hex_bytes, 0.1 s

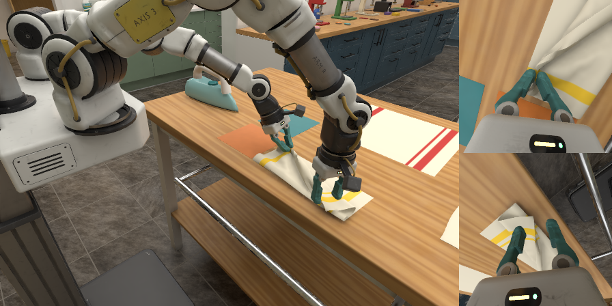R 211 406 463, 1 100 0, -96 1 -27, 34. L 170 437 709, 47 87 -17, -67 22 -71, 1. Camera 1344, 0 54 84, 100 0 0

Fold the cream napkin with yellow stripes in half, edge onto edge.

800800800800800800871800800800800800800FFF
